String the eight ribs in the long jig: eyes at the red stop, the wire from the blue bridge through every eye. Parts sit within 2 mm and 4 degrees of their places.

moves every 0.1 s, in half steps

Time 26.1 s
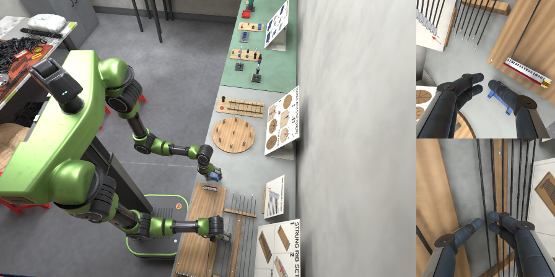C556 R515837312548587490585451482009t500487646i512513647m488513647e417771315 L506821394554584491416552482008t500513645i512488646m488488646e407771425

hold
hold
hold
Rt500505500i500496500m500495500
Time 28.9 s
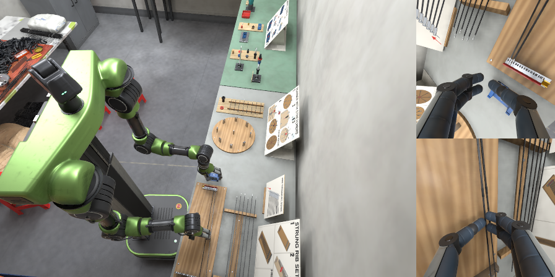C556 R489830315549587492586450487000t500492646i512508647m488508647e390770314 L506821394554584491416552482008t500513645i512488646m488488646e407771425

hold
hold
hold
R500502500503500499500
R504506499503498499500t500506497m500496499
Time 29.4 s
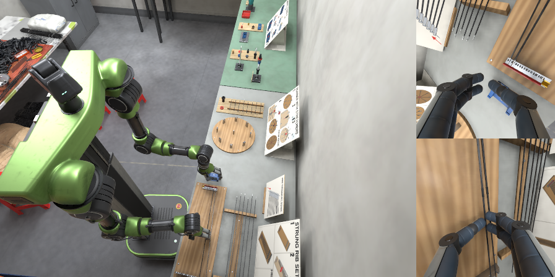C556 R489830315549587493586450487000t500492646i512508647m488508647e390770314 L506821394554584491416552482008t500513645i512488646m488488646e407771425

R507508498504496499500
R509506499
R504504499
hold
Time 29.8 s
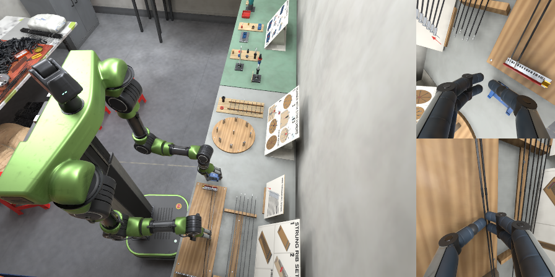C556 R490831315550587495586450488000t500492645i512508647m488508647e391770314 L506821394554584491416552482008t500513645i512488646m488488646e407771425

hold
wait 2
R498498499500502500500
R497498501500504500500
hold
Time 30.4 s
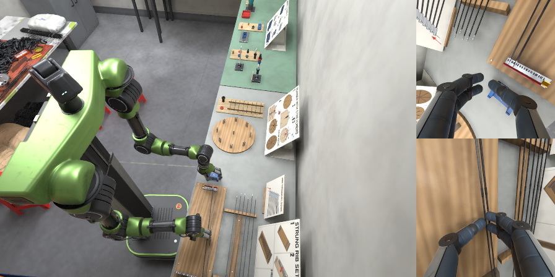C556 R490831315549587495586450487000t500492645i512508647m488508647e391770314 L506821394554584491416552482008t500513645i512488646m488488646e407771425

R497500501500504500500
hold
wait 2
R500498500
hold
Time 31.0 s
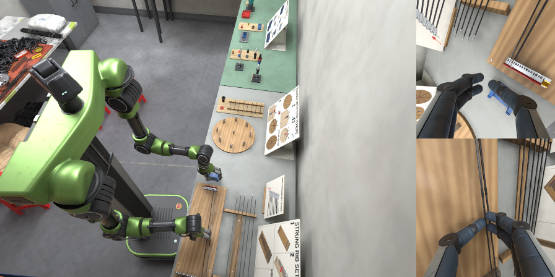C556 R490832315549587494586450486000t500492645i512508647m488508647e391770314 L506821394554584491416552482008t500513645i512488646m488488646e407771425

hold
hold
R497504501
R497510501
R497516501
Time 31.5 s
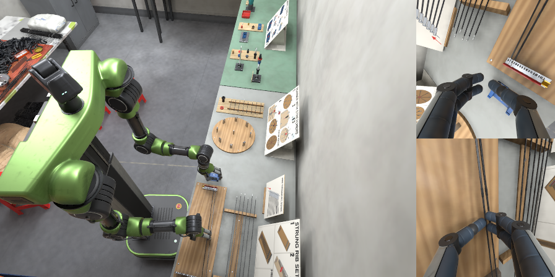C556 R490833315549587494586450486000t500492645i512508647m488508647e392770314 L506821394554584491416552482008t500513645i512488646m488488646e407771425

R498516499
R498512499498500499500
hold
hold
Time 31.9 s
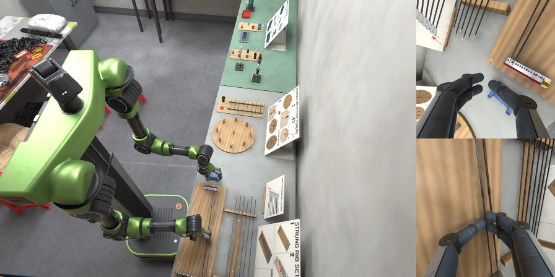C556 R490835315549587493586450486000t500492645i512508647m488508647e392770314 L506821394554584491416552482008t500513645i512488646m488488646e407771425

hold
Rt500503499i500496498m500496499
R497496501t500501500i500499500m500499500
R497492501t500499500i500501500m500501500
R497484501t500498500i500503500m500502500
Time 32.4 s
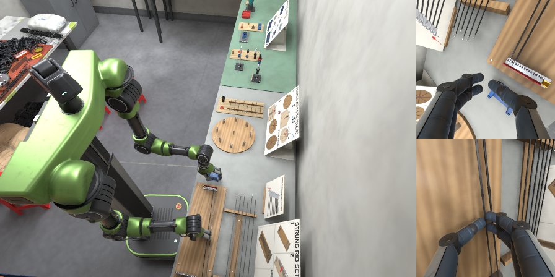C556 R490834315549587493586450486001t500491646i512509647m488509648e391770314 L506821394554584491416552482008t500513645i512488646m488488646e407771425

R497472501t500497500i500504500m500504500
R500462500t500496500i500504500m500505500
R528464492500502500500m500503500
R559472481m500501499
